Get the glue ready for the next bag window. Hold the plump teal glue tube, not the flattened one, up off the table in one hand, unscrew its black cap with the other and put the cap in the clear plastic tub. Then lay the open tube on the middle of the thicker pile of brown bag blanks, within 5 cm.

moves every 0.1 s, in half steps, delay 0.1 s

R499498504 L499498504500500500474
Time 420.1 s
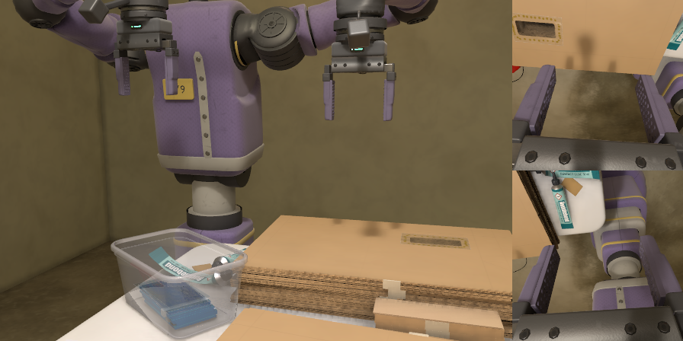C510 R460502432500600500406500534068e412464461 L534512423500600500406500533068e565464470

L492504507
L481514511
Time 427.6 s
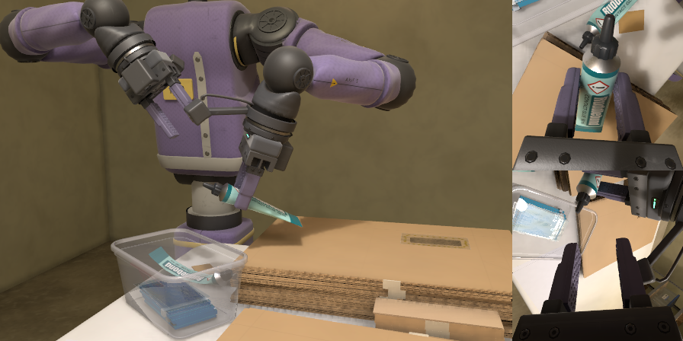C510 R476514417560577480570436468030e404479463 L493538416461591513492483598028e551499450

R516510487555574457500 L507482475489536520500
R516510487557570458500 L506482477488536521500
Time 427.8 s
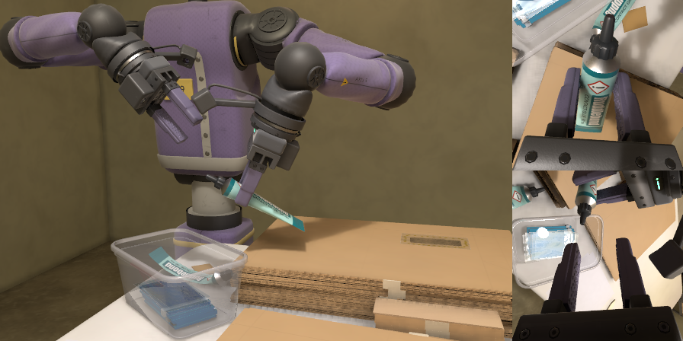C510 R478515415566571477546437437030e404482463 L494536413456589515507487599028e550499450

R516510490559566462500 L506482477486534520500
R516512493558560467500 L506484479486530517500
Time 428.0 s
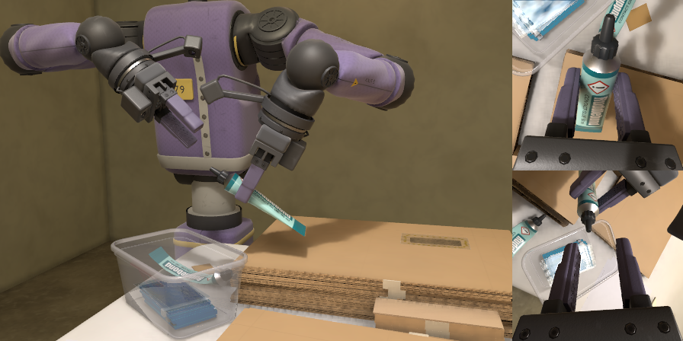C510 R480517413570567476519449416030e404484463 L495534410451586517521492598028e549499449

R517512495551550475500 L504488485489522514500
R515510497544540481500 L501492493492516509500
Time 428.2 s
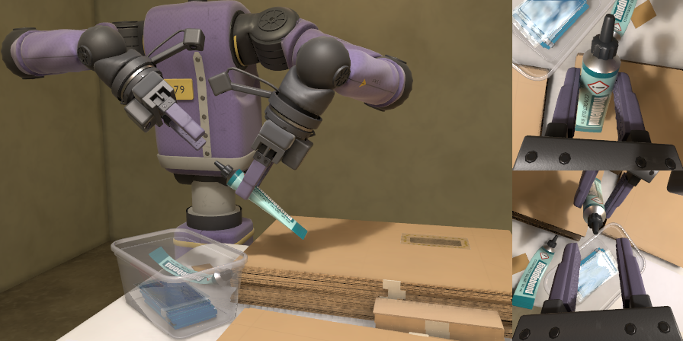C510 R481518413572565475501462407030e405485463 L495533408449584518528497596028e549499448

R510508500531530487500 L501494498496508505500
R506506502519518492500
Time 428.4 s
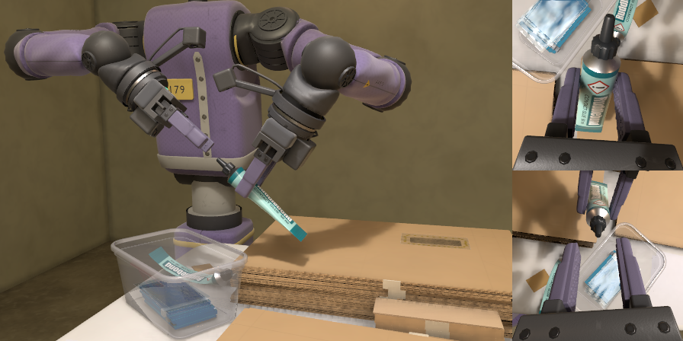C510 R483520412573564474484479403030e407485462 L495533407447583519534500594028e548499448

hold
R500498503503502500500
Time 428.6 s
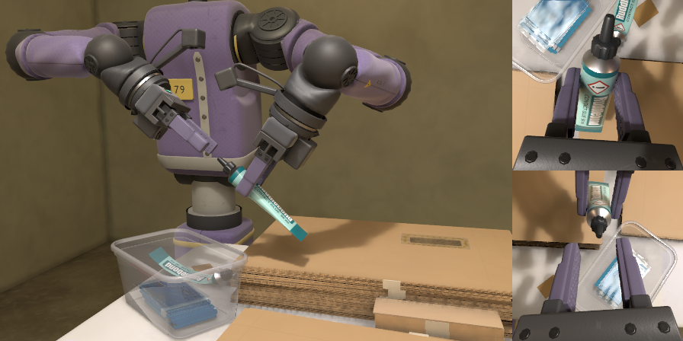C510 R483520412573564474481483403030e407485462 L495533407447583519533500594028e548499448

hold
hold
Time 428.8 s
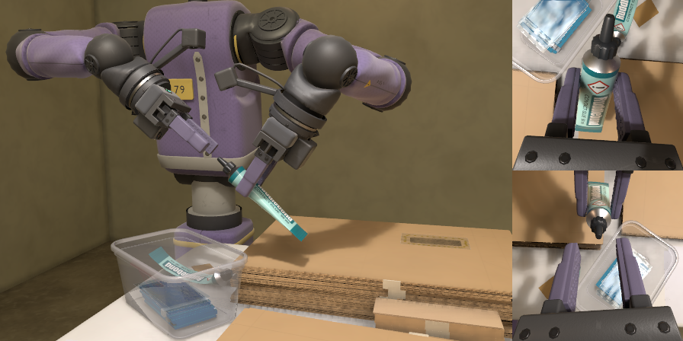C510 R484520412572564475480484403030e407485462 L495533407447583518533500594028e548499448

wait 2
R498498506
R498496509
hold
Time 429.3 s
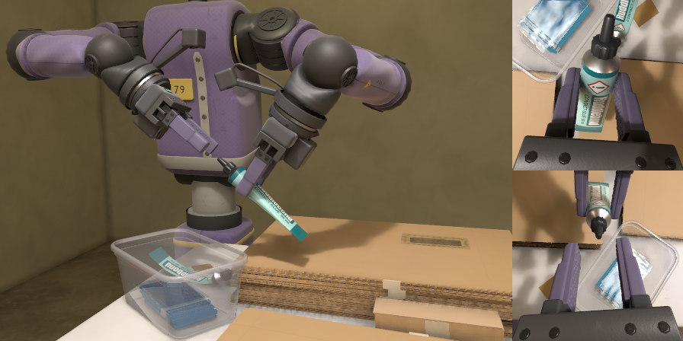C510 R483520412572564475480484403030e407485462 L495533407447583518533500594028e548499448

R498498506
hold
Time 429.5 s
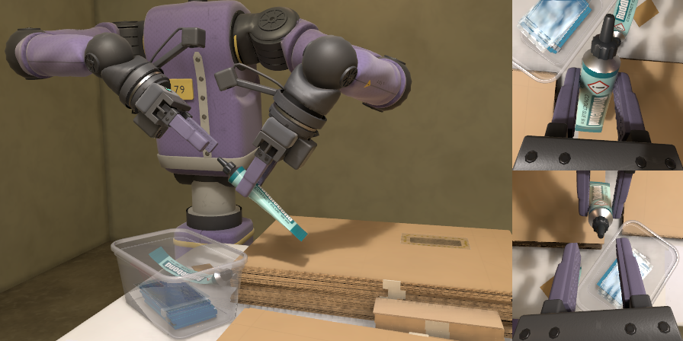C510 R483520412572564475480484403030e407485462 L495533407447583518533500594028e548499448

hold
R504504501503504497500
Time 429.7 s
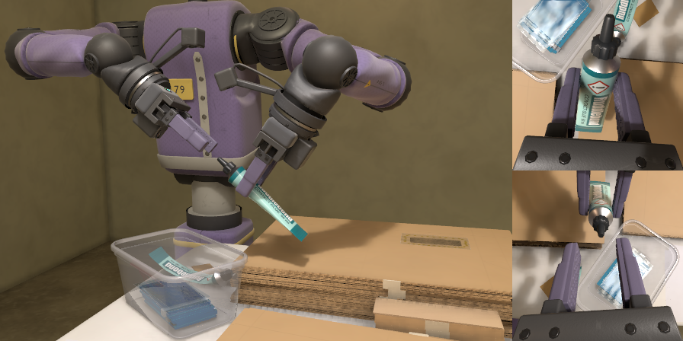C510 R483520412572564475480484403030e407485462 L495533407447583518533500594028e548499448

R510510498509508495500
R515514494513514493500
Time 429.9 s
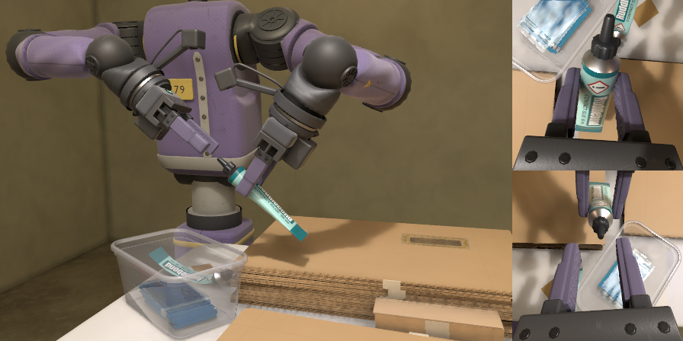C510 R484521412573564475477488403030e408486462 L495533407447583518533500594028e548499448

R521518494518518491500
R521520494518516491500
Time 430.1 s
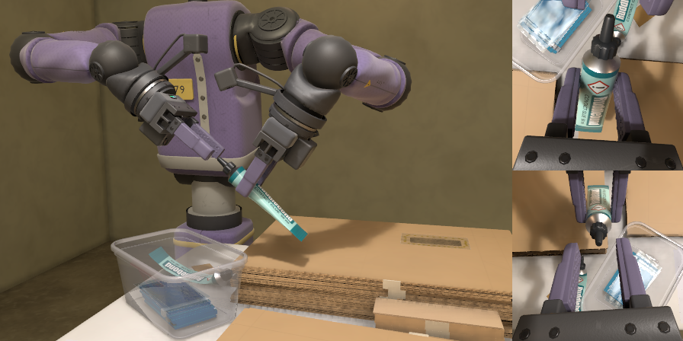C510 R487523410573563474471495405030e410487461 L495533407447583518533500594028e548499448

R519516495516514493500
R514512499512512494500
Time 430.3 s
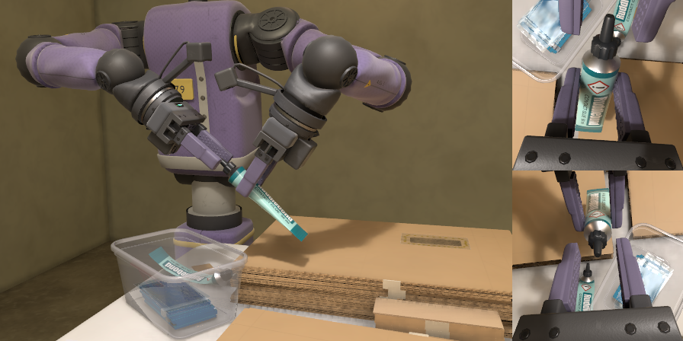C510 R489525409574563474465502406030e413489460 L496533407447583518533500594028e548499448

R509508502508508496500
R503502503504504498500
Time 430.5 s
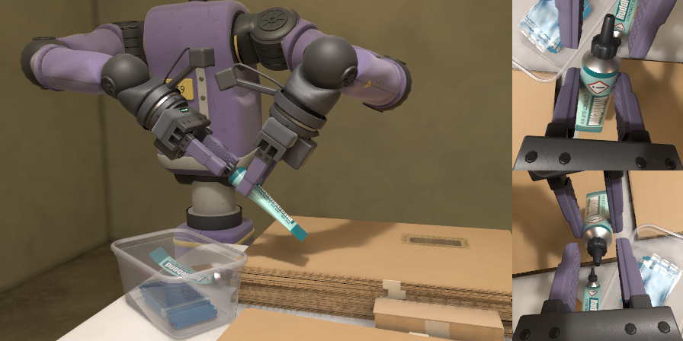C510 R490526409574562474462506407030e414489460 L496533407447583518533500594028e548499448

hold
R499498504
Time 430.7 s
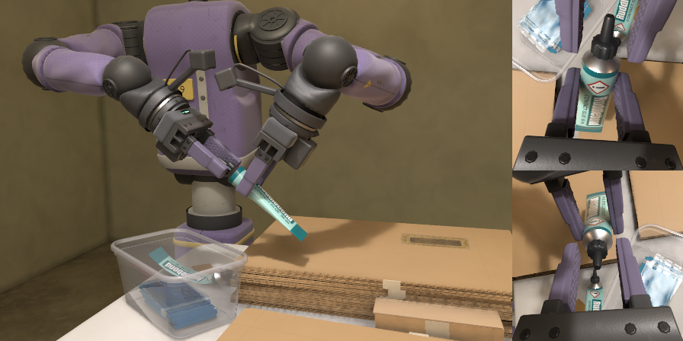C510 R490527409574562474462506408030e414489460 L495533407447583518533500594028e548499448

hold
R499498504500500500495
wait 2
